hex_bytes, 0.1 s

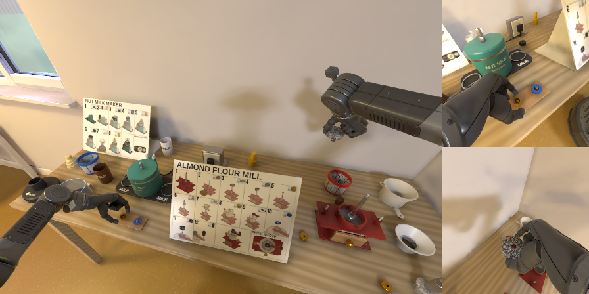R 388 343 512, -2 91 42, 100 1 3, 32, tips 15 15 124, 15 80 125, 6 45 62, -10 43 56, -22 42 51. L -391 657 385, 37 91 -20, -49 0 -87, 22, tips 15 -21 124, 15 -72 126, 7 -43 74, -10 -40 66, -22 -40 59. Base. Camera 691, 0 63 78, 100 0 0

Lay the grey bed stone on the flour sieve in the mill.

800800800800800800D358008008008008008008008008008008008008008008007FB803811800800800C50800800800800800800800800800800800800800800800800800800
